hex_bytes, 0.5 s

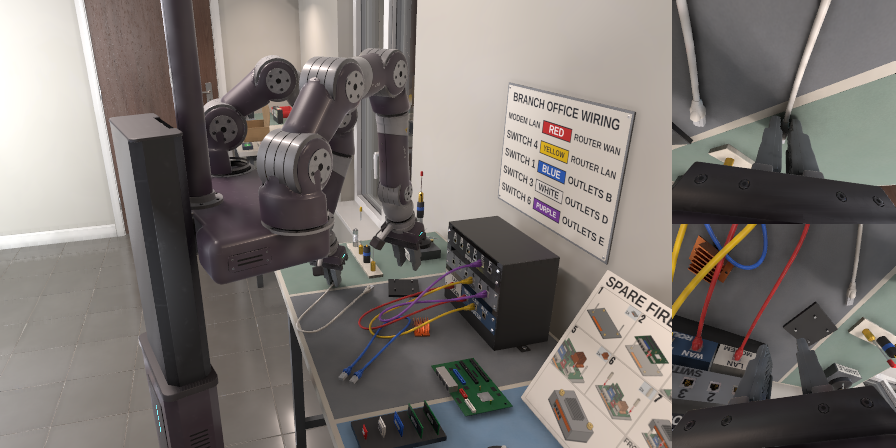R 171 605 1233, 20 94 28, -81 0 59, 32. L -20 716 1354, 15 93 34, -91 0 41, 12. Base. Camera 735, -1 38 93, 100 2 0

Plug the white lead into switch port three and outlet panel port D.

800800800800800800A967D78077A0800800800FFF800800800
